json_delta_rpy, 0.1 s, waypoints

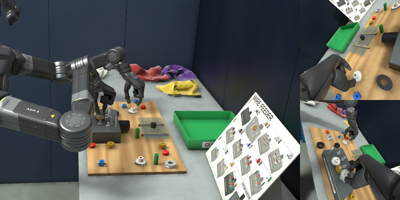R 459 1 122, 0 0 -100, 80 60 -1, 6, tips 15 31 125, 16 59 126, 6 45 63, -10 43 56, -22 42 51. L 620 220 63, 0 0 -100, -84 54 0, 17, tips 15 -25 124, 15 -69 125, 6 -44 74, -10 -40 66, -21 -39 60. Base. Camera 340 -1445 762, 19 91 -38, 98 -18 8

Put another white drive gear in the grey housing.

{"right": {"position": {"x": 0.6, "y": 0.1, "z": 0.2}, "rotation": {"roll": 0.0, "pitch": 0.2, "yaw": 0.6}, "grip": 0.00, "thumb": {"thumb_x": 0.9, "thumb_y": 7.0, "thumb_z": -1.5}, "index": {"index_x": 1.0, "index_y": -7.2, "index_z": -2.0}, "middle": {"middle_x": 0.0, "middle_y": 0.0, "middle_z": 2.0}, "ring": {"ring_x": 0.0, "ring_y": -0.8, "ring_z": 0.8}, "little": {"little_x": 0.9, "little_y": -1.0, "little_z": 0.9}}, "left": {"position": {"x": 0.1, "y": -0.7, "z": -2.6}, "rotation": {"roll": 0.0, "pitch": -0.1, "yaw": 0.0}, "thumb": {"thumb_x": 0.2, "thumb_y": -0.4, "thumb_z": 0.0}, "index": {"index_x": -0.3, "index_y": -0.3, "index_z": -0.1}, "middle": {"middle_x": -0.1, "middle_y": 0.0, "middle_z": 0.1}, "ring": {"ring_x": -0.1, "ring_y": 0.0, "ring_z": -0.5}, "little": {"little_x": 0.2, "little_y": 0.0, "little_z": 0.1}}}
